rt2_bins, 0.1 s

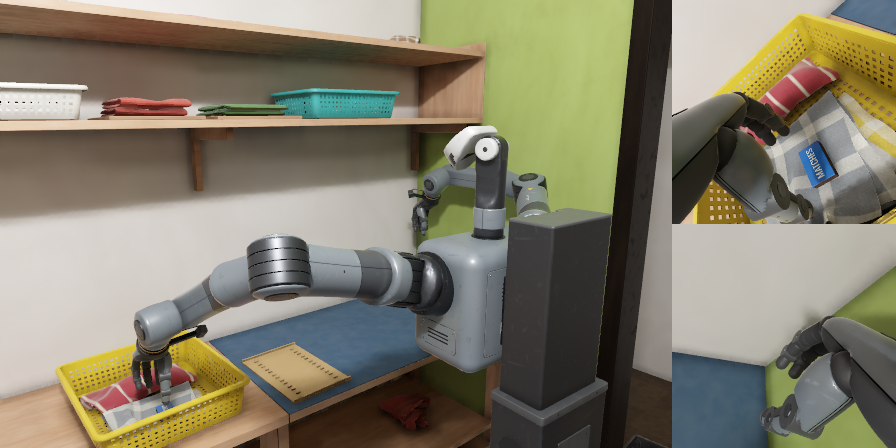R 701 -419 275, 0 0 -100, 91 -42 0, 45, tips 17 16 124, 26 78 124, 6 78 125, -15 78 121. L 432 607 96, -1 0 -100, -100 -4 1, 74, tips 17 -1 124, 28 -92 125, 6 -92 125, -17 -92 121. Base. Camera -602 804 663, 82 -53 -20, -55 -84 -2

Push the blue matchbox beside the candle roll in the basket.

0 128 128 128 128 128 128 135 128 128 128 128 128 128 128 128 128 128 128 128 129 125 124 128 128 126 59 128 128 128 128 128 128 128 128 128 128 128 128 128 128 128
